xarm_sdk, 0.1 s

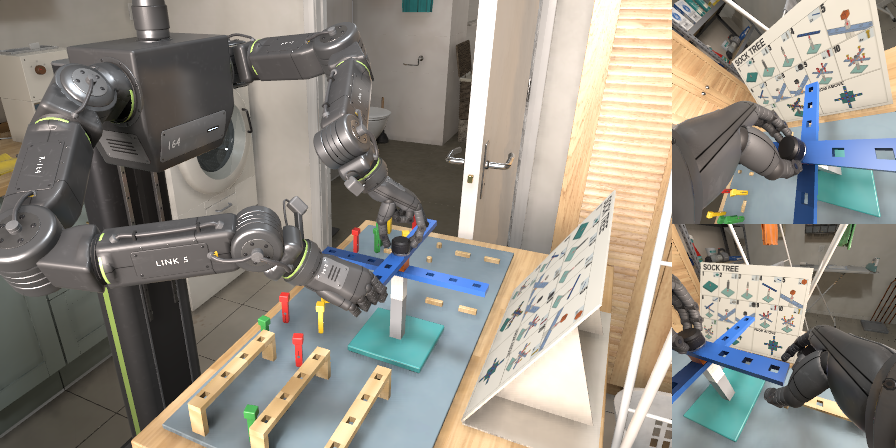R 582 -183 1037, 2 64 -77, 100 -3 0, 28, tips 12 11 104, 13 67 105, 6 37 62, -8 34 55, -18 33 50. L 585 -38 1061, 0 0 -100, -83 -56 0, 32, tips 12 -17 105, 20 -61 105, 5 -62 105, -8 -34 55, -18 -33 50. Base. Camera 860 -811 1476, -41 80 -43, 89 45 -2
right.set_servo_cartesian([581.8, -182.8, 1036.9, 179.9, -40.0, 88.4])
right.set_gripper_position(292)
right.move_thumb(12.3, 11.5, 104.2)
right.move_index(12.8, 66.7, 105.3)
right.move_middle(5.6, 36.8, 62.4)
right.move_ring(-8.5, 33.5, 55.2)
right.move_little(-17.6, 33.2, 49.6)
left.set_servo_cartesian([585.4, -38.4, 1060.7, -179.9, -0.1, -55.9])
left.set_gripper_position(341)
left.move_thumb(12.4, -16.5, 104.8)
left.move_index(20.4, -61.4, 104.9)
left.move_middle(4.9, -61.5, 105.0)
left.move_ring(-8.3, -34.0, 55.2)
left.move_little(-18.0, -33.1, 50.0)
base.move(0.0, 0.0, 0.0)

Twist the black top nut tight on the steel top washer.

right.set_gripper_position(216)
right.move_thumb(12.3, 16.4, 104.2)
right.move_index(12.8, 61.5, 105.3)
right.move_middle(5.6, 36.9, 61.7)
right.move_ring(-8.5, 33.5, 55.5)
right.move_little(-17.4, 33.3, 49.7)
left.set_servo_cartesian([585.9, -39.1, 1059.9, -179.9, -0.1, -57.7])
left.set_gripper_position(236)
left.move_thumb(12.4, -21.5, 103.8)
left.move_index(20.4, -57.5, 104.9)
left.move_middle(4.9, -56.6, 105.0)
left.move_ring(-8.4, -34.0, 55.2)
left.move_little(-17.4, -33.2, 49.3)
base.move(0.0, 0.1, 0.0)
